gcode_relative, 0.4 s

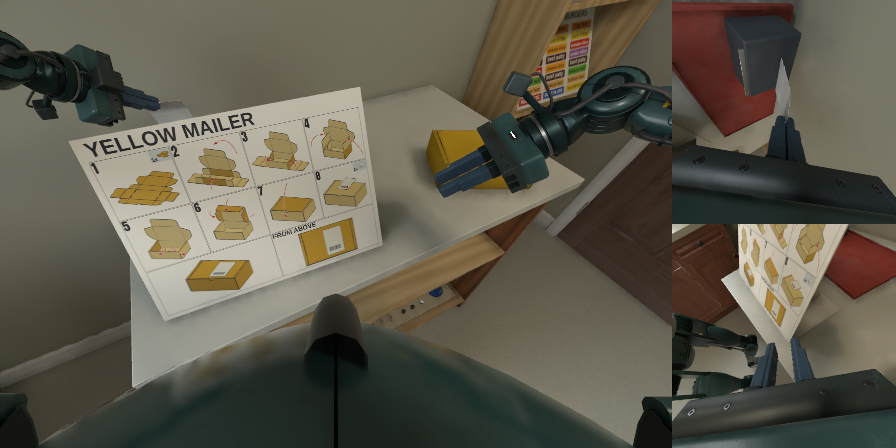R 442 -177 173, 1 76 -65, 100 -2 -1, 20. L 648 372 202, 70 -36 -62, 71 21 67, 0. Base. Head 0 50. Camera 107 0 471, 64 0 -77, 0 -100 0

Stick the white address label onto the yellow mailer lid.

T2 G91 G1 X-37.0 Y-9.7 Z79.4 A0.1 B-0.2 C-4.3 S1.1
